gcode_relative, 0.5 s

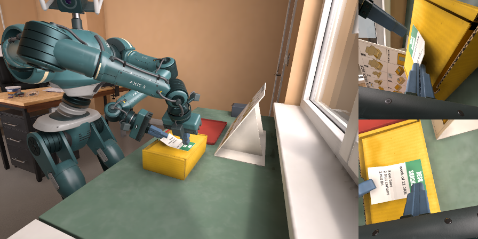R 537 -43 106, -2 50 -86, 100 1 -2, 0. L 438 -15 93, 87 30 -40, -42 0 -91, 0. Base. Camera 766 -631 380, -38 87 -30, 91 41 3

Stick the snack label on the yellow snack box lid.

T1 G91 G1 X0.4 Y14.6 Z-22.0 A0.0 B0.0 C0.0 S0.2
